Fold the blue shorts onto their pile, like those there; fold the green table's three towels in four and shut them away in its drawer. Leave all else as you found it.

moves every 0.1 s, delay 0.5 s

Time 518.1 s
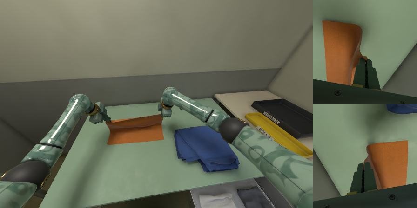C539 R512626377486593533510535407002e571579307 L426626367525590536487466593002e407592275 E492538

R502514489504500501500 L501514489504500501500
R501513490504500500500 L501514489504500501500
R502514491504500500500 L501514490504500501500
R502514492504500500500 L501514491504500501500
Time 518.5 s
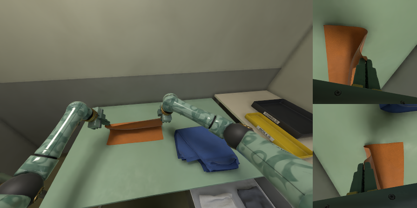C539 R511631372485592537509539408002e575583304 L426631363526587541487461591002e406597269 E492538

R501514492504500501500 L501514492504500501500
R501513492504500501500 L501513493504500501500
R501513493504500501500 L501514493504500500500
R501513494504500500500 L501514493504500500500
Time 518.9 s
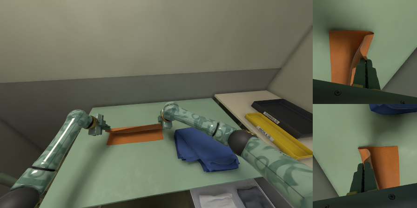C539 R512636368485589542509544411002e578587301 L426636359526585546487456589002e405601263 E492538

R501513495504500500500 L501513494503500501500
R501508496 L500507497502500501500
hold
hold
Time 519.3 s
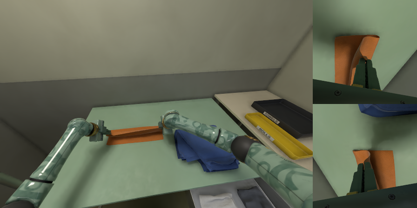C539 R512642365484587547509549413002e580590298 L426642356525583551487451586002e405605256 E492538

hold
R500489504498500500500 L500489504498500500500
R499479509495500500500 L499478508495500499500
R499476512494500499500 L498475511494500499500
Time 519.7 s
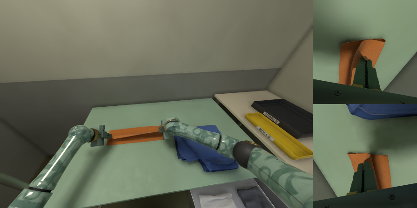C539 R512647363484584551509553416002e581593295 L427647354524580554488447584002e405608252 E492538

R499478513494500499500 L498478513493500499500
R498480514494500499500 L498480514493500500500
R498482515493500499500 L498481515494500500500
R498485519494500499500 L497485518494500499500
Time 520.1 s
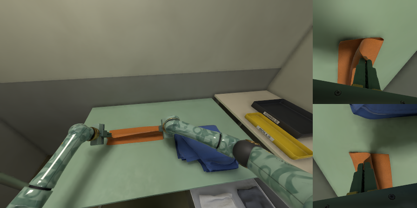C539 R512644364484585550509551415002e581593296 L427644355525581553487449585002e405607253 E492538

R498486522494500499500 L496486522494500499500
R497487524494500499500 L496487524494500500500
R497488525494500499500 L496488525494500500500
R498491521495500499500 L496491520494499500500
